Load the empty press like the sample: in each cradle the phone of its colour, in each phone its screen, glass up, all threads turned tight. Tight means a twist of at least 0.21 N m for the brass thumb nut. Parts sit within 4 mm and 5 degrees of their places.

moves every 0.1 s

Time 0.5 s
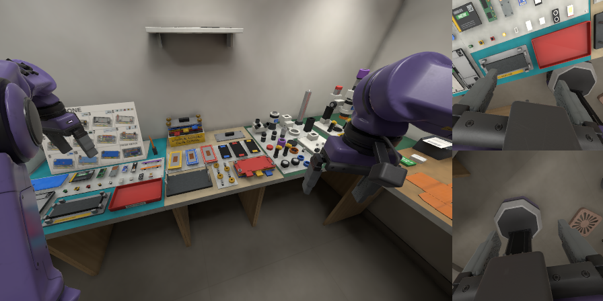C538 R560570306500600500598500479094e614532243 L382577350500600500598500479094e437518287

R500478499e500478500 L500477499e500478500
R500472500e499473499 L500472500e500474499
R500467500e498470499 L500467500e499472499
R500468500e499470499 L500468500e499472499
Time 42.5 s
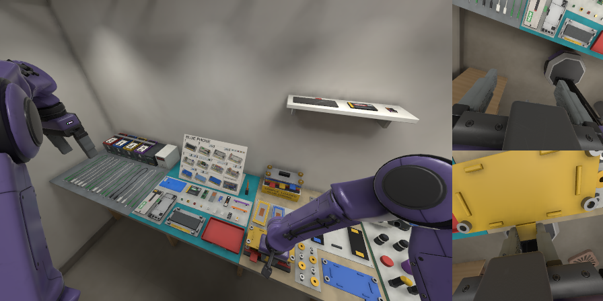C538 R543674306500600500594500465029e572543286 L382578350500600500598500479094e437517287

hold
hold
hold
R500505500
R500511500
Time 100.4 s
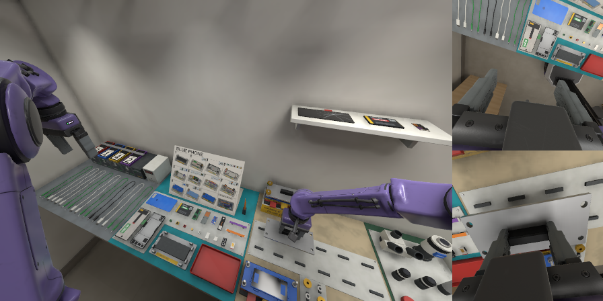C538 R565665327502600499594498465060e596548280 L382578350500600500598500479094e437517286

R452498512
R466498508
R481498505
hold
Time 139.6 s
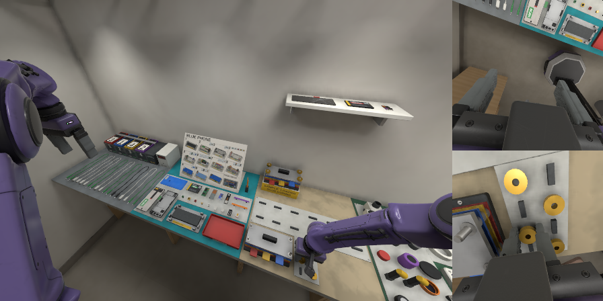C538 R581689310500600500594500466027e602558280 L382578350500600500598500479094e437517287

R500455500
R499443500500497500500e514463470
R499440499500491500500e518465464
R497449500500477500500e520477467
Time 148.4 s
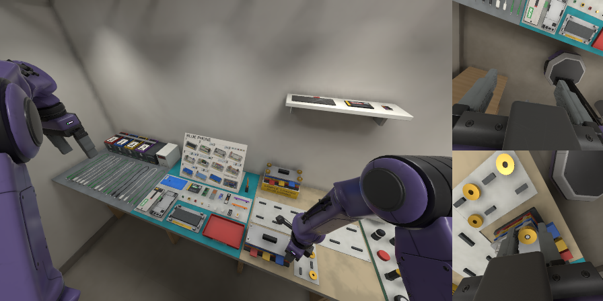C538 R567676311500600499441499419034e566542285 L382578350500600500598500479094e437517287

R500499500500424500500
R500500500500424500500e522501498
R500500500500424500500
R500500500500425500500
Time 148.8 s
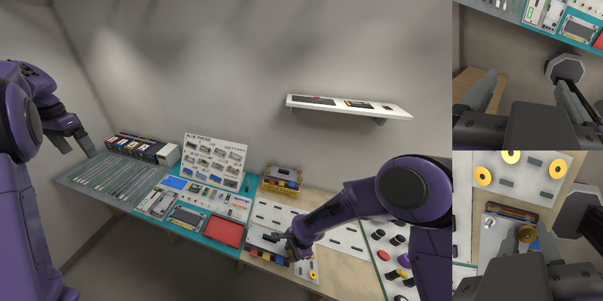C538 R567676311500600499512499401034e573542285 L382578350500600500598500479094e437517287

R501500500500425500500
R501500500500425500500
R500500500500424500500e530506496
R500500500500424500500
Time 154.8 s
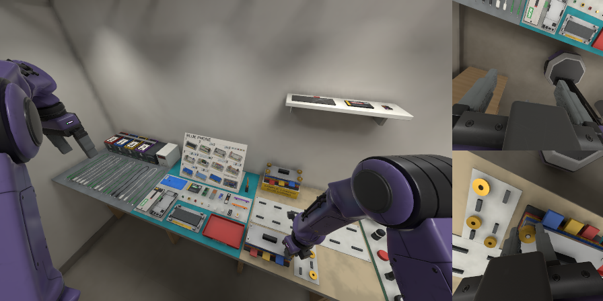C538 R567676311499600500401499484034e561541285 L382577350500600500598500479094e437517287

R500500500500529500500
hold
R501500500500499500500
R500500500500477500500
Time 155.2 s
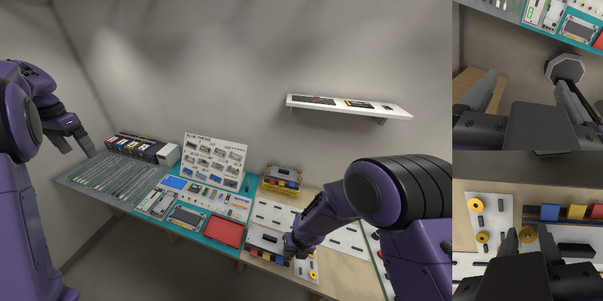C538 R567676311499600500400499509034e559542285 L382577350500600500598500479094e437517287

R500500500500453500500
R500500500500435500500
R500500499500427500500
R500500499500425500500
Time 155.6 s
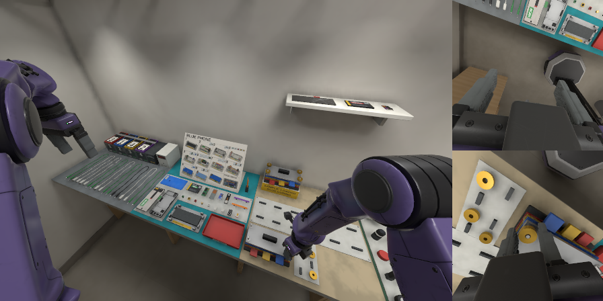C538 R567676311500600500413500451034e563541285 L382577350500600500598500479094e437517287

R500500499500424500500
R500500500500424500500
R500500500500424500500
R500500501500424500500e522501499
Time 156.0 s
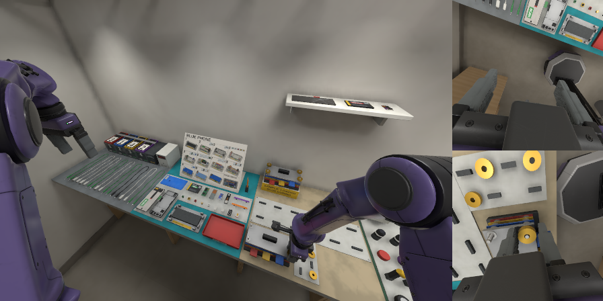C538 R567676311500600499469500405034e568541285 L382577350500600500598500479094e437517287

R500500500500424500500
R500500500500424500500
R501500500500425500500
R500500500500425500500
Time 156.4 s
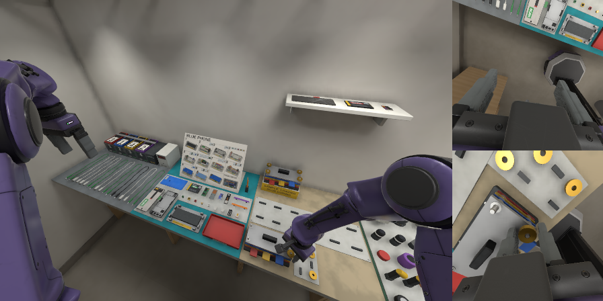C538 R567676311500600500561500420034e575542285 L382578350500600500598500479094e437517287

R500500500500425500500e529506496
R500500500500424500500
R501500500500424500500
R501500501500424500500e536512493
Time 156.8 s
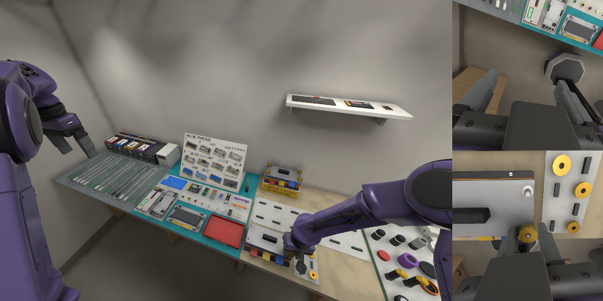C538 R567676311500600500600500493034e585544283 L382578350500600500598500479094e437517287

R501500500500424500500
R500500501501425500500e536516491
R500500500501425500500
R500500500501425500500e531517490
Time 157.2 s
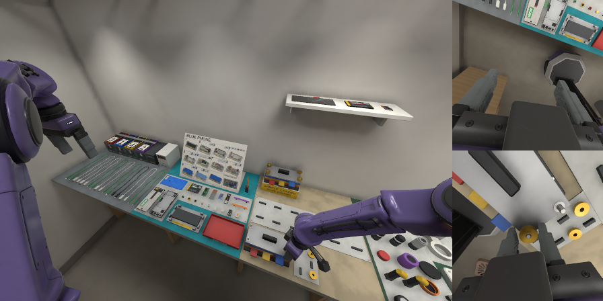C538 R567677311500600500571500571034e596549280 L382578350500600500598500479094e437517287

R500500500500424500500
R500500500500424500500e526518490
R500500500500424500500
R500500500500424500500e522517490
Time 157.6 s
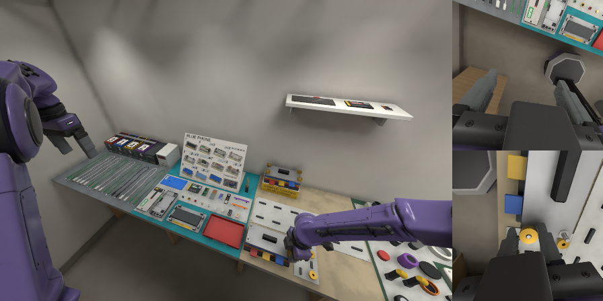C538 R567677311500600500493500600034e605555277 L382578350500600500598500479094e437517287

R500500500501424500500
R500500500501424500500e516516492
R500500500501424500500
R500500500500424500500e514514492
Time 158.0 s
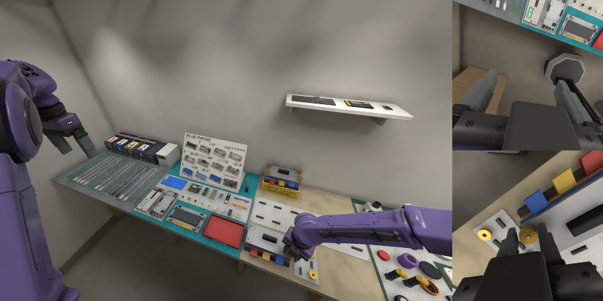C538 R567677311499600500427499569034e611559274 L382578350500600500598500479094e437517287

R500499500500424500500
R500500500500424500500
R500500500500428500500e510512494
R500500500500447500500
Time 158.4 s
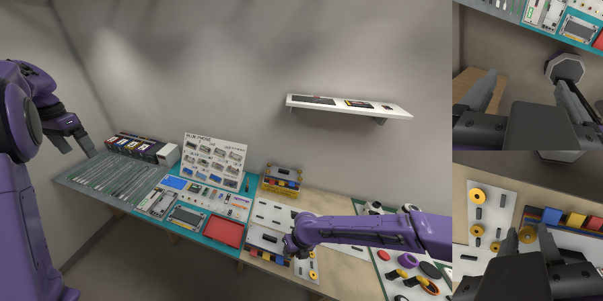C538 R567676311499600500402499481034e614563273 L382577350500600500598500479094e437517287

hold
hold
hold
hold
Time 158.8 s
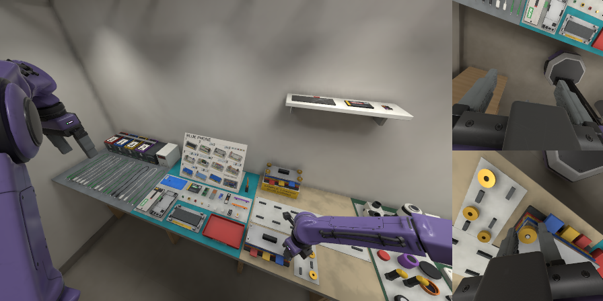C538 R567676311500600499410499456034e615565272 L382577350500600500598500479094e437517287

hold
R500500500500524500483
R500500500500547500500e494493504
R500500500500566500500
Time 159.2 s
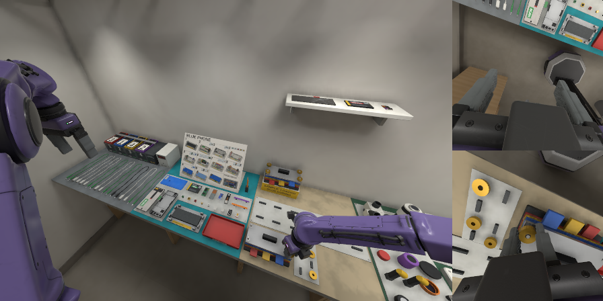C538 R567676311499600500401499484027e614564272 L382577350500600500598500479094e437517287

R500500499500573500500e493489504
R500500499500576500500
R500500499500577500500
R500500499500577500500e486486507
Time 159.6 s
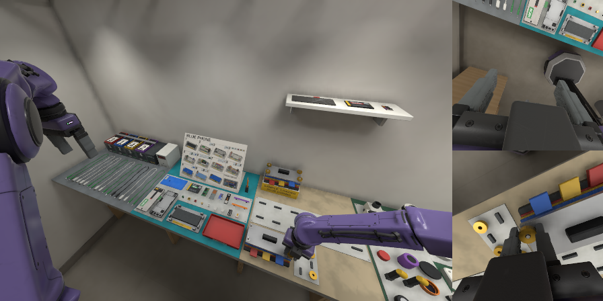C538 R567677311499600500422499563027e611560274 L382578350500600500598500479094e437517287

R500500500500576500500
R500500500500576500500e484488508
R500500500500576500500
R500500499500576500500
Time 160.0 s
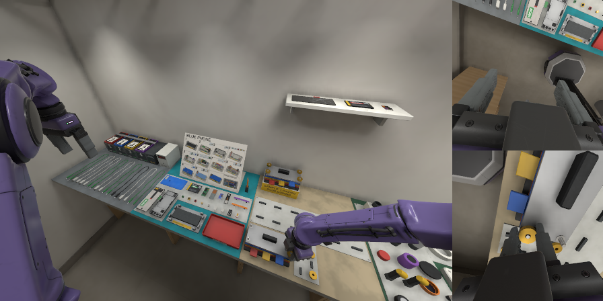C538 R567676311500600501496499600027e606555277 L382578350500600500598500479094e437517287

R500500499500576500500e477484509
R500500499500576500500
R500500499500576500500
R500500499500577500500e469484510
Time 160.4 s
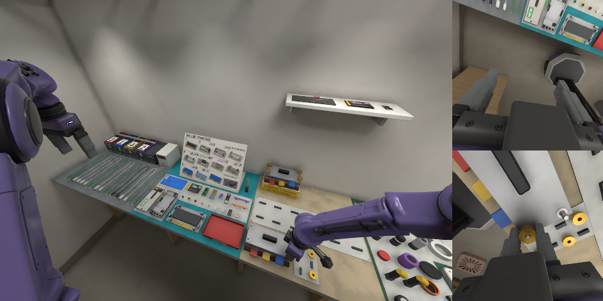C538 R567676311500600501573499569027e598550280 L382578350500600500598500479094e437517287

R500500499500577500500
R500500499500577500500
R500500499499576500500
R500500499499576500500e468491506
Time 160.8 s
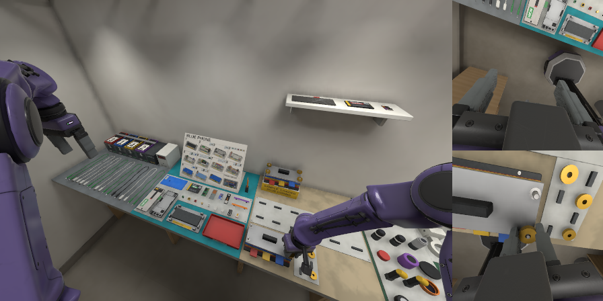C538 R567677311500600500599500490027e587545283 L382578350500600500598500479094e437517287

R500500499499576500500
R500500499500576500500
R500500499500576500500
R500500499500576499500
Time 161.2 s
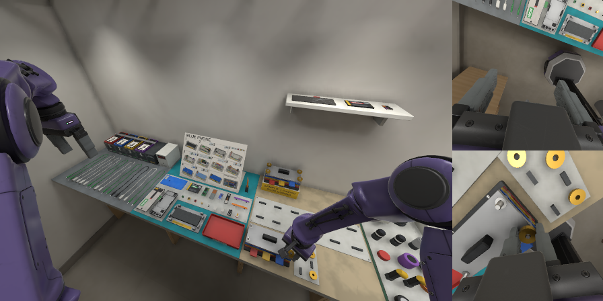C538 R567676311500600500557500418027e577542284 L382577350500600500598500479094e437517286

R500500499500576499500e478497503
R500500499500575499500
R500500499500575500500
R499500499500576500500
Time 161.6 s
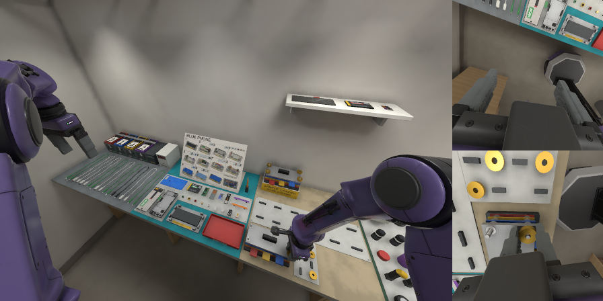C538 R567677311500600500476500403027e570542285 L382578350500600500598500479094e437517287

R499500499500576500500
R499500499500576500500
R499500499500575500500
R499500499500575500500
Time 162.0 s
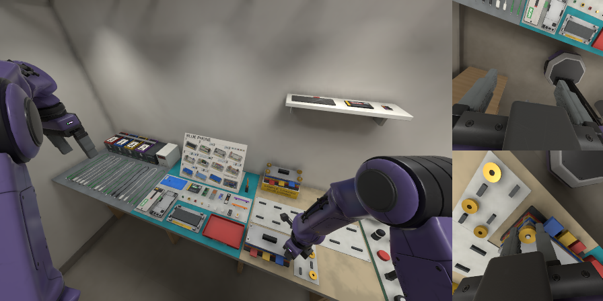C538 R567677311500600500411500454027e564542285 L382578350500600500598500479094e437517287

R500500499500572500510
R500500499500552500507
R500500500500525500500
R500500500500487500500
